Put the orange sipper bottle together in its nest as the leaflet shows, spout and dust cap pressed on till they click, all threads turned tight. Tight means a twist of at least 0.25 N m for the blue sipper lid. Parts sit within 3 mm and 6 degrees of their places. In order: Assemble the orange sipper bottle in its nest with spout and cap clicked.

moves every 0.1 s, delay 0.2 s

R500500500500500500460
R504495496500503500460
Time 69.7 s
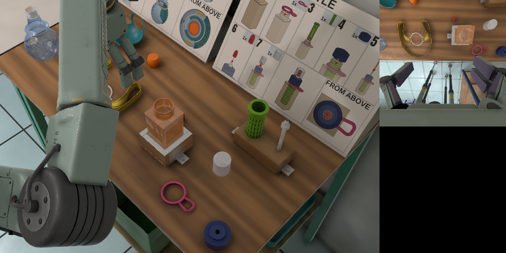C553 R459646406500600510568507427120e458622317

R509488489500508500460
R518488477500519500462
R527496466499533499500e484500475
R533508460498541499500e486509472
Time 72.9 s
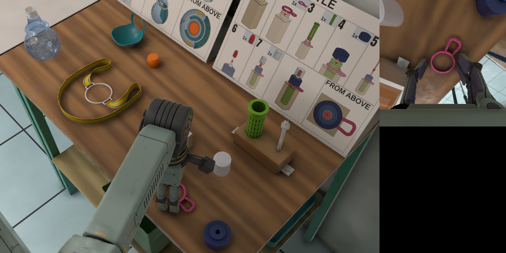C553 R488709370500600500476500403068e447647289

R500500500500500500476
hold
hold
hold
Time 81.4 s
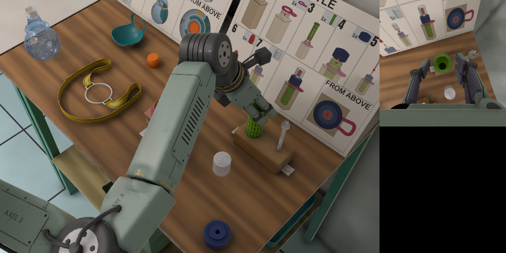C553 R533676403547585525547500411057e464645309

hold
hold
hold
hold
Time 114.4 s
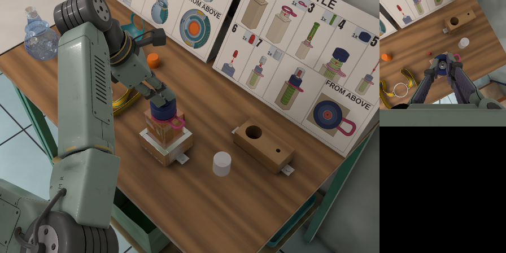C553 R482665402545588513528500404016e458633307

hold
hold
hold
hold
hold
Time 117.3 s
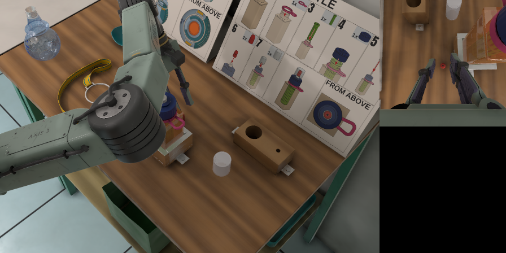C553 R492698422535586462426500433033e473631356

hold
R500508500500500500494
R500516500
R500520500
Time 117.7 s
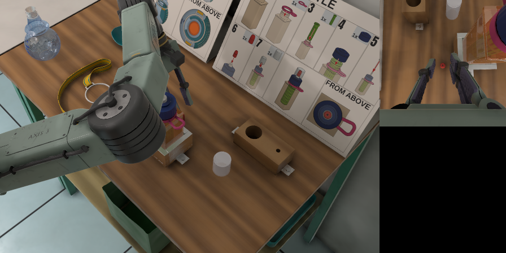C553 R492698422535586462426501433033e473631356

R500519500
R500512500
R500506500
hold
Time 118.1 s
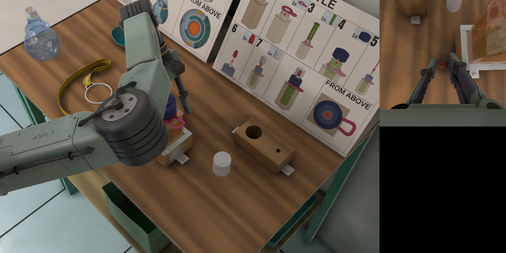C553 R492706422535586462426500433027e474634357

hold
R500500500500500500473
hold
hold
hold
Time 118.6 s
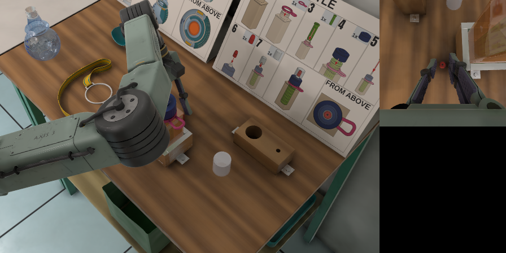C553 R492706422535586462426501433025e474635357

hold
hold
hold
hold
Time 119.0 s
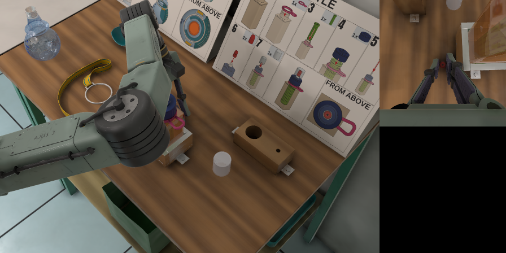C553 R492706422535586462426500433015e474635357

hold
hold
R500488500
R500474500500498500500
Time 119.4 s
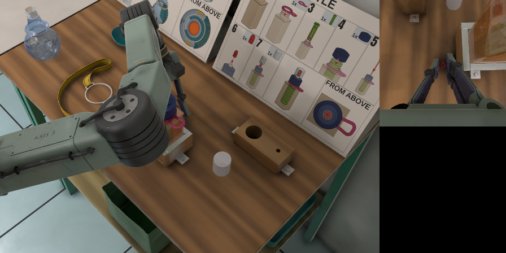C553 R492706422535586462426500433015e474635357

R499459500500491500500
R499451499500484500500
R500447497500479500500
R499447496499477500500e489481474
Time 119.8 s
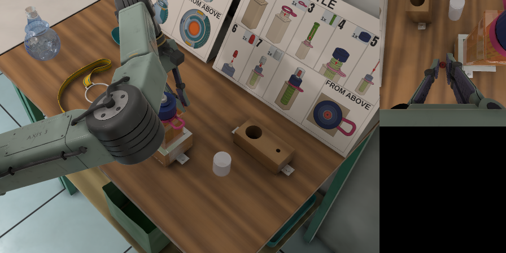C553 R491694422538586465432501427015e472630355

R498448495499476500500e496497473
R497448493500476500500e496500471
R496450488500476500500e491497467
R494451483499476500500e488495465
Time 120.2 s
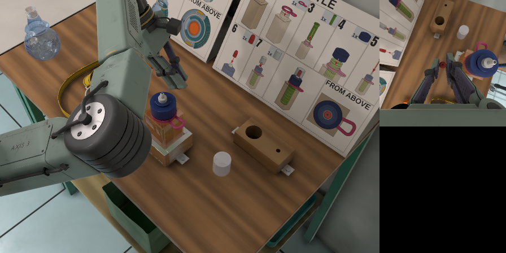C553 R491672421547586480460501408015e468622345

R490458477499477500500
R488467472500478500500
R486485468500482500500e486509454
R487504470499487500500e488514460
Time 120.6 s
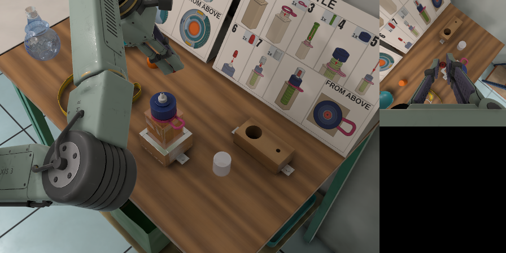C553 R487653413552585497493501400015e464621330

R491517480499492501500e494516473
R497521492
R500516498
R500508499
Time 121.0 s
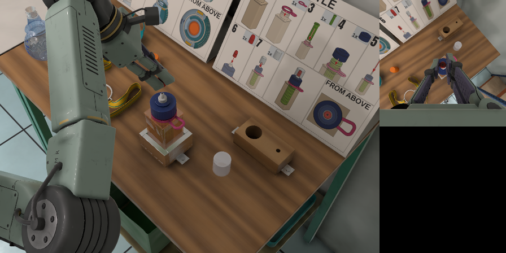C553 R482654403552585506511500401015e459627313

hold
hold
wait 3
R500503500
R499506501
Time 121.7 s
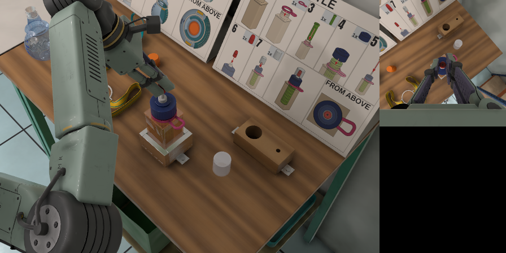C553 R482657402551586505510500401015e459629312

R500508500
R500508500
R500509500
R500510500
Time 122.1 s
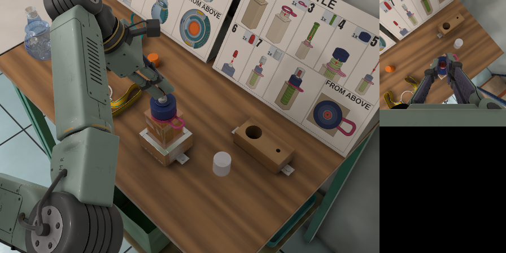C553 R482660403551586505510500401015e459630312

R500510500
R500511500
R500511500
hold
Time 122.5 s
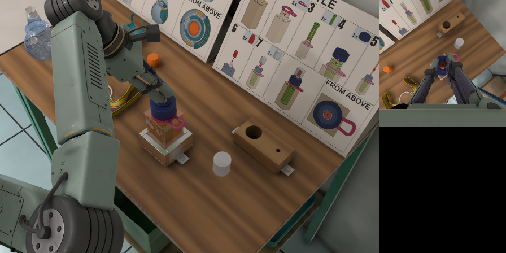C553 R482662403552585506510501401015e460631312

hold
R501503500
R501497500
R501496500
hold
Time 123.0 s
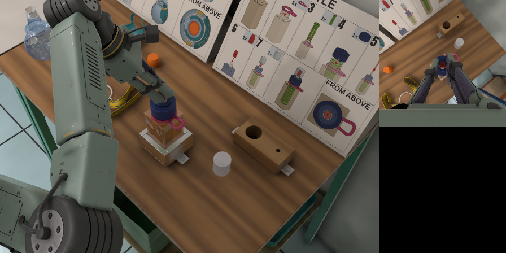C553 R482662402552585506510501401015e460631311

hold
hold
R500502501
R499504500500500500514
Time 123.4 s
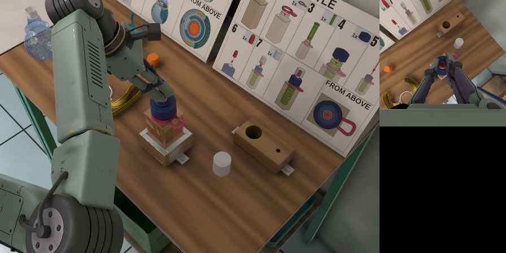C553 R482661402551586505510500401015e459630312

R500504500
R500502500
hold
hold
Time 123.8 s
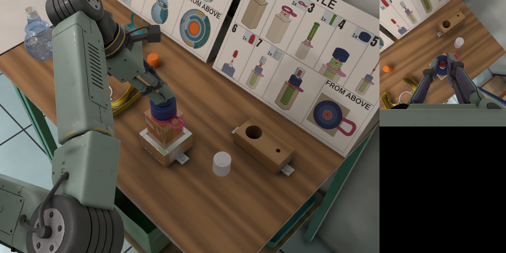C553 R482662403551586505510500401019e460631312

hold
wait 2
R500488500500500500531
R501477499
R506478497500499499500
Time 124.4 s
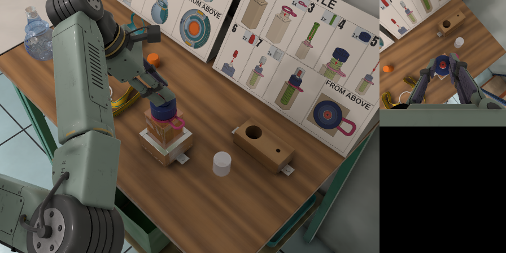C553 R482662403551586505510500401029e460631312

R514487493500497499500
R526503486500493499500
R535516481501489499500
R540527478501487498500
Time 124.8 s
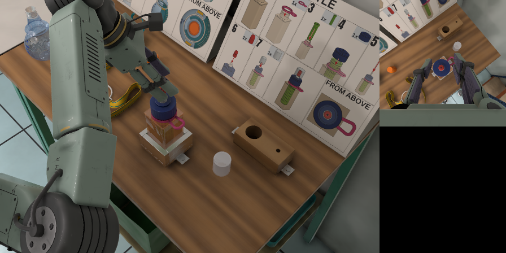C553 R485655401551586506512500401053e458629311

R539532479501485498500
R536536481501485497500
R533540482501485497500
R528545485501485498500
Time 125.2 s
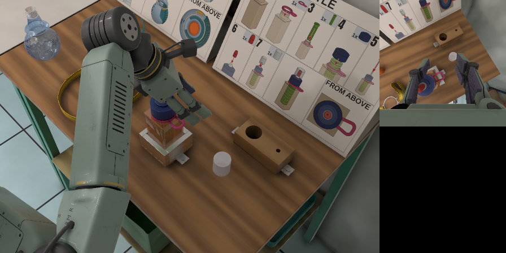C553 R500664393551585516530501404060e456645299

R522547488501486498500
R514544492500489498500e490541490
R507537496500494499500e492532493
R502524500500497499500
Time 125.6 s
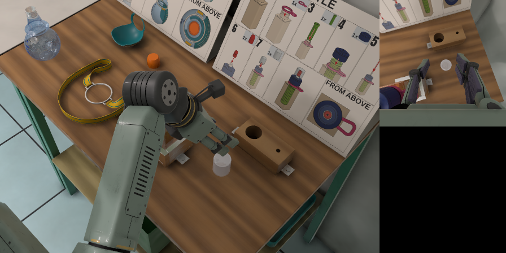C553 R511679387549583527547501412060e451664291

R500511500
hold
hold
hold
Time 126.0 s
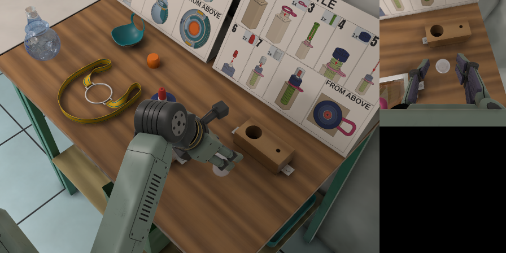C553 R514693385548582531555500416060e449673289

R500511500500500500492
R500522500
R500528499
R500527500
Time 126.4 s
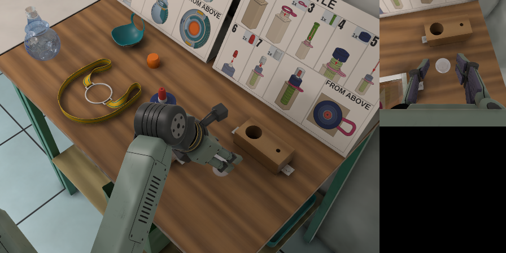C553 R514696385548582531554500416058e449674289

R500517500
R500508500
hold
hold
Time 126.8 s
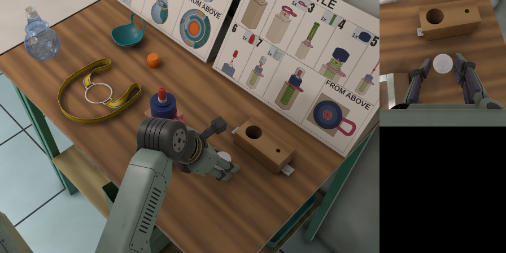C553 R514705385548582531554500416052e447680288

R500500500500500500476
hold
hold
hold
hold
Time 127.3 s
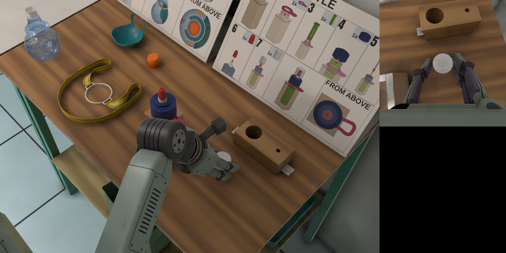C553 R514705385548582531554500416045e447680288

hold
hold
hold
hold
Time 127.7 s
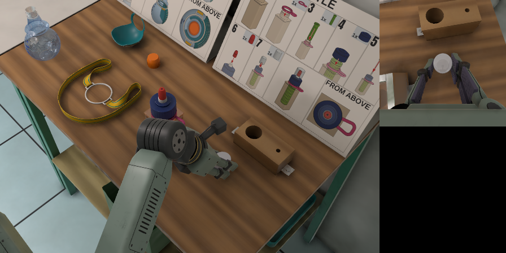C553 R514705385548582531554500416036e447680288

hold
R499486500
R498471501
R494458503
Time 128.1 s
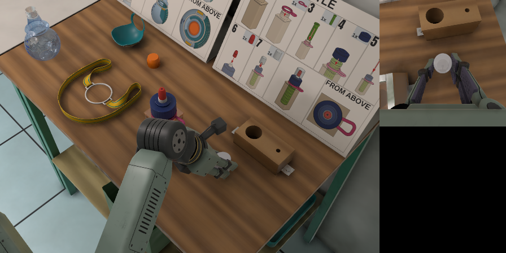C553 R514704385548582531554500416035e447680288

R490450506500499501500
R484448508
R481448510500499500500
R478450512500498500500
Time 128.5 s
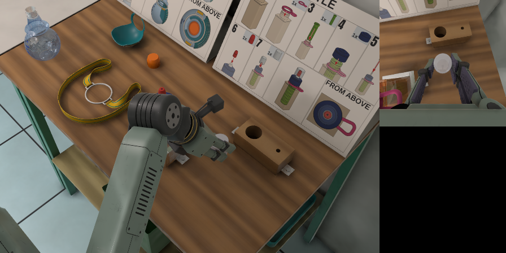C553 R511686387547582531555500416035e450671289

R476451513
R474453514500498500500
R472454515
R469457517
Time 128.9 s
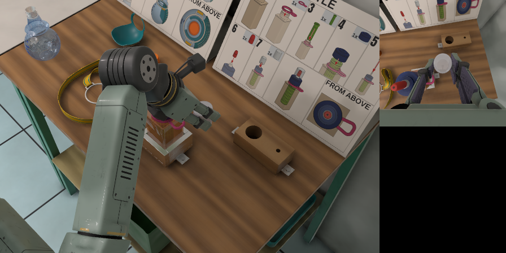C553 R501665392547582532556500417035e453656293

R467462517501499500500
R469477516
R475494513500499500500
R484513509
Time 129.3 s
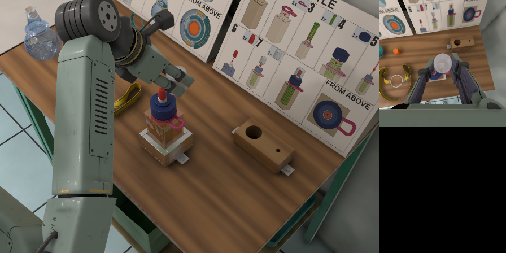C553 R490649398547582533558500418035e454642298

R492526505500499501500
R498532501
R499529500e503519496
R500519500
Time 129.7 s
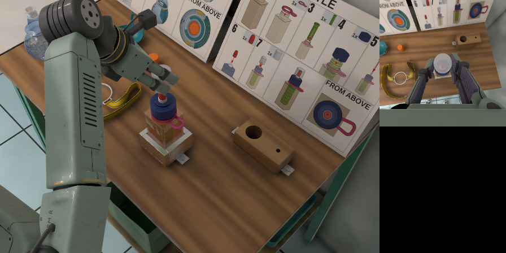C553 R482652402546582533558500419035e455640300

R500508500500500500490
hold
R500500500
hold
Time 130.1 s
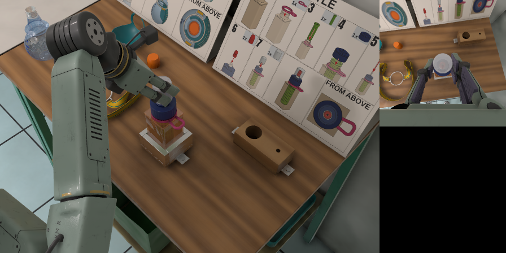C553 R482661402546582534559500419037e456646298

hold
R500500500
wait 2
R500502500
R500505499
R500506499
R500505500
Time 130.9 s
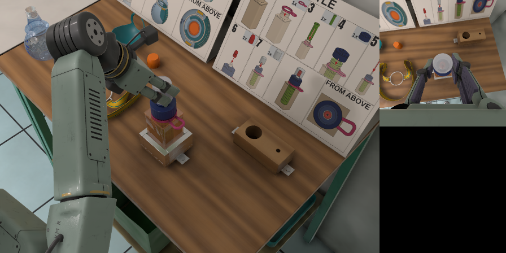C553 R482661402546582534559500419038e456646298

R499506500
R499507500
R500508500
R500510500
